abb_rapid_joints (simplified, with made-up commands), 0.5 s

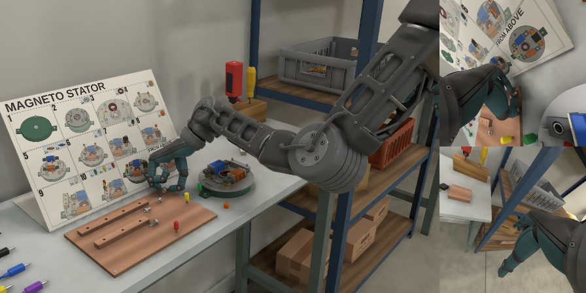R joints 77 31 -103 131 33 -91 103, 384 -29 169, 0 0 -100, 100 1 0, 96, tips 15 -12 123, 21 106 124, 4 106 125, -13 107 122. L joints -3 35 13 83 -8 -78 43, 386 668 8, -35 20 -91, -50 -87 0, 9, tips 17 -29 107, 18 -64 108, 6 -43 73, -10 -40 65. Torso joints 467. Base. Camera -501 780 529, 88 -25 -41, -27 -96 1
T_ROB_R: MoveAbsJ [77.2,31.2,-102.7,130.5,33.0,-91.1,103.4], v10, fine, tool0;
T_ROB_R: g_MoveTo 96.0;
T_ROB_R: Set_thumb [15.0,-12.0,123.1];
T_ROB_R: Set_index [21.1,105.7,124.2];
T_ROB_R: Set_middle [4.0,106.3,125.3];
T_ROB_R: Set_ring [-12.5,106.7,121.6];
T_ROB_L: MoveAbsJ [-3.1,34.6,13.1,83.0,-7.8,-77.7,42.5], v10, fine, tool0;
T_ROB_L: g_MoveTo 9.4;
T_ROB_L: Set_thumb [17.4,-29.3,106.9];
T_ROB_L: Set_index [17.8,-63.9,107.6];
T_ROB_L: Set_middle [6.3,-43.4,72.7];
T_ROB_L: Set_ring [-10.0,-40.3,65.3];
Set_torso [467.5];
Set_base [0.0,0.0,0.0];

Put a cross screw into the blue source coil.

T_ROB_R: MoveAbsJ [77.1,31.1,-102.7,130.6,33.0,-91.1,103.5], v10, fine, tool0;
T_ROB_L: MoveAbsJ [-7.6,36.2,17.3,89.1,-3.1,-78.0,38.2], v60, fine, tool0;
T_ROB_L: g_MoveTo 9.1;
T_ROB_L: Set_thumb [17.4,-29.7,106.7];
T_ROB_L: Set_index [18.1,-64.1,107.8];
T_ROB_L: Set_middle [6.3,-43.5,73.6];
T_ROB_L: Set_ring [-10.0,-40.3,65.7];
